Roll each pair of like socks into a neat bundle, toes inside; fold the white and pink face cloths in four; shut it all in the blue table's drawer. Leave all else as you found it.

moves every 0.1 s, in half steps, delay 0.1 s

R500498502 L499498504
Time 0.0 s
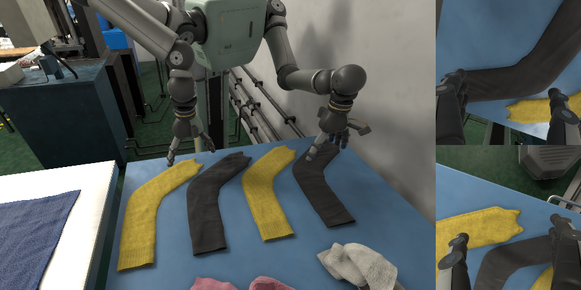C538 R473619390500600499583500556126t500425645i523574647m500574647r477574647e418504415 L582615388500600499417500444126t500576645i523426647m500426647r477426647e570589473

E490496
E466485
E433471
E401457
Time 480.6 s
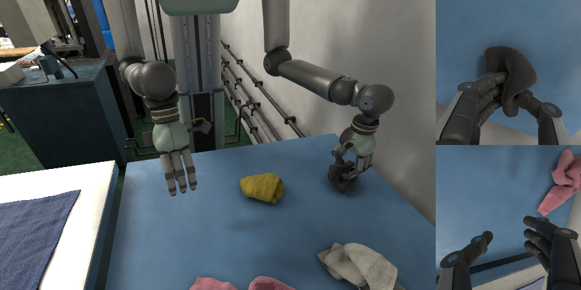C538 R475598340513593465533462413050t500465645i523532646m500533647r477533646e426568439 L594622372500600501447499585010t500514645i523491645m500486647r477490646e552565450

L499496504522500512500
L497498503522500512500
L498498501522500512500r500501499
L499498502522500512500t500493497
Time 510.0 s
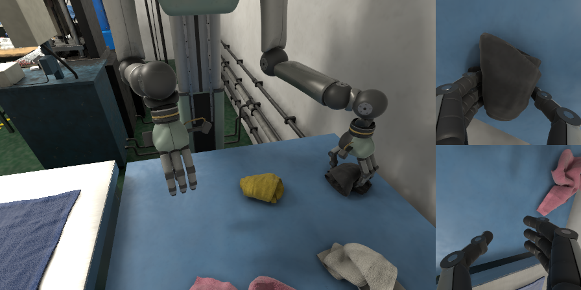C538 R475598340513593465533462413050t500465645i523532646m500533647r477533646e426568439 L598628373506599490443511581060t500543645i523463647m500465647r477461647e547567456

L499498502498500499500t500493500i500512500m500512500r500512500
L499498502496502499500t500491500i500512500m500512500r500512500
Lt500489499i500512499m500507500r500513499
L498498501497500497500t500488499i500506499m500505500r500507499
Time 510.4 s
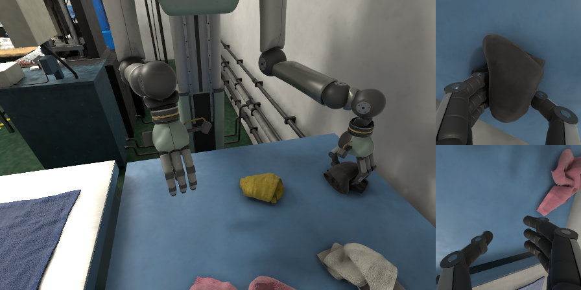C538 R475598340513593465533462413050t500465645i523532646m500533647r477533646e426568438 L598628373506599488443513581040t500535645i523477647m500478647r477475647e546567456

L498498501t500487500i500505500m500504500r500507500
L497498503496500499500t500491500i500501500m500501500r500501500
L498498501496500499500t500492498i500506499m500506499r500507499
L499500502497500497500t500483494i500513497m500512497r500513497
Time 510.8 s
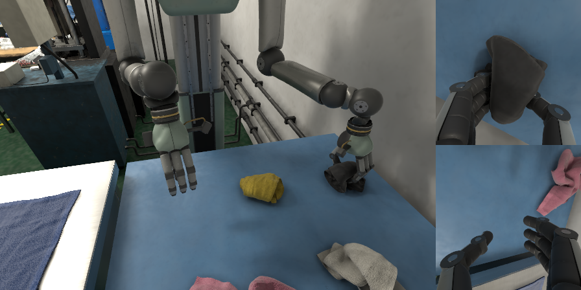C538 R475598340513593465533462413050t500465645i523532646m500533647r477533646e426568438 L598628373507599486443516581027t500525645i523480647m500480647r477479647e545567457

L499498502497500497500t500478491i500516495m500516495r500516495
L499498504495500497500t500482493i500512496m500513496
L499498504495500497500t500490496i500508498m500509498r500507498
L497500503495500497500t500495499i500504500m500507499r500504500
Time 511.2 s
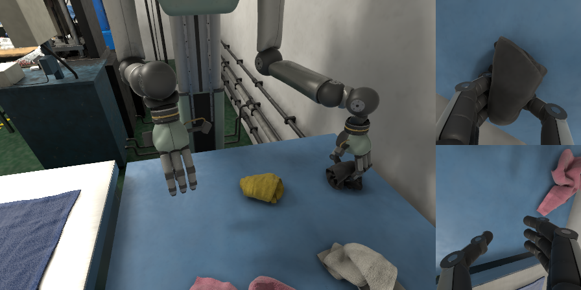C538 R475598340513593465533462413050t500465645i523532646m500533647r477533646e426568438 L598628374510598483444520580013t500516642i523489645m500486646r477489645e543567459

L498500501493500496500t500498500i500503500m500506499r500502500
L499498502493500496500t500500501i500502500m500505499r500501500
L499498502491500495500t500500501r500501500
L498500501491500495500t500500501i500502500m500504499
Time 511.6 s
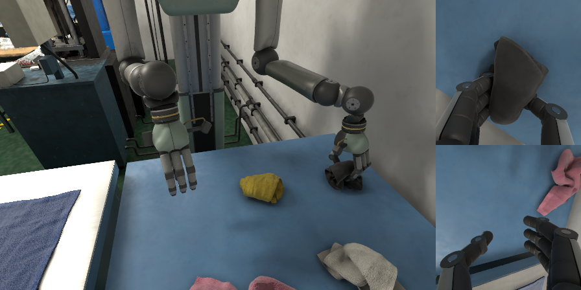C538 R475598340513593465533462413050t500465645i523532646m500533647r477533646e426568438 L598628373513597477444526579016t500520644i523488646m500486647r477489646e540568461

L497500503i500501500m500503499r500501500
Lt500499500m500503500
Lt500499500
Lr500501500
Lt500499500m500503499
hold
Lt500499500r500501500
L499498502507500504500
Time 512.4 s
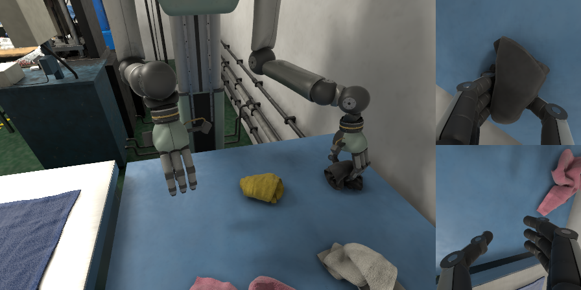C538 R475598340513593465533462413050t500465645i523532646m500533647r477533646e426568438 L598628374514596475444528578017t500521645i523488647m500487647r477488647e538568462

L499498502516500509500
L500498500520500512500t500499500
L498498499520500512500
L498496501522500512500
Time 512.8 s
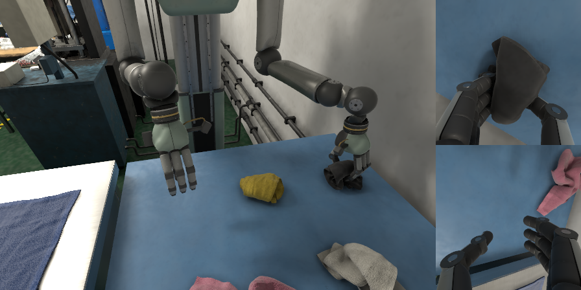C538 R475598340513593465533462413050t500465645i523532646m500533647r477533646e426568438 L598628374508599486443516581018t500522645i523488647m500487647r477488647e546567457

L499494504522500512500
L499494504520500512500
L499496502520500512500
L500496500520500512500
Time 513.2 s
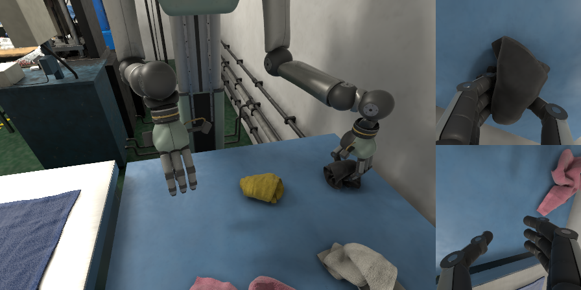C538 R475598340513593465533462413050t500465645i523532646m500533647r477533646e426568439 L597627374499600502443498582018t500523646i523488647m500487647r477488647e553565450

L500496500520500512500
L499496502520500512500
L498496501520498512500
L498496501522498512500
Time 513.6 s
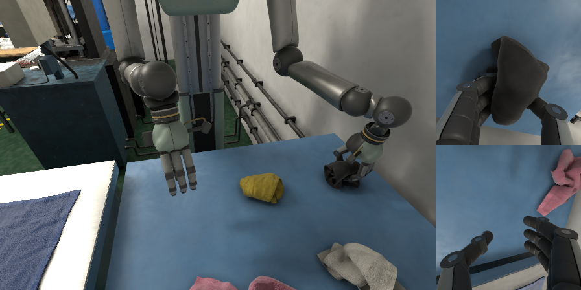C538 R475598340513593465533462413050t500465645i523532646m500533647r477533646e426568439 L597627375490598517444481580018t500523646i523488647m500487647r477488647e559562442

L499496502522500512500
L500496500520500512500
L500494500518500511500
L498494501520500512500
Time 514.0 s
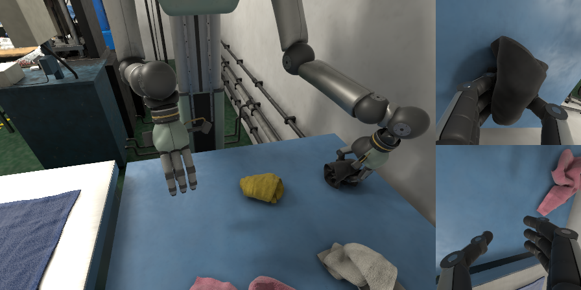C538 R475598340513593465533462413050t500465645i523532646m500533647r477533646e426568439 L597626375482593532446463575018t500523646i523488647m500487647r477488647e564556433

L498496501520500512500
L499496502520500512500
L499496502520500512500
L498494501520500512500
